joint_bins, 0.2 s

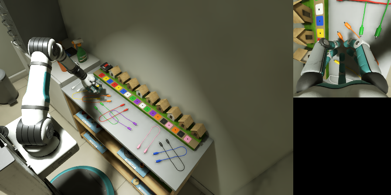R joints -42 51 97 -54 42 -39, 568 271 94, 39 -37 -84, -46 71 -53, 27, tips 0 -22 147, 20 -7 147, 13 17 147, -13 18 146, -21 -6 147. Torso joints 774. Base. Camera 17 -603 1203, 51 39 -77, 66 -75 6

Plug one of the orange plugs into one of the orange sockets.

127 134 124 120 130 107 45 128 128 128 128 128 128 128 128 128 128 128 128 128 128 128 128 128 128 128
